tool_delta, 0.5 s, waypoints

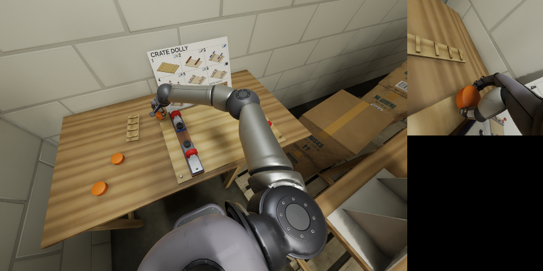R -222 529 474, 0 100 -1, -73 0 68, 42, tips 13 12 105, 20 66 105, 6 68 105, -8 36 47. Base. Head -23 57. Camera 592, 0 84 54, 100 0 0

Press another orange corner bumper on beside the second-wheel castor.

R500500505500500500486t503534489i498480496m499481494r500500500 B500500500
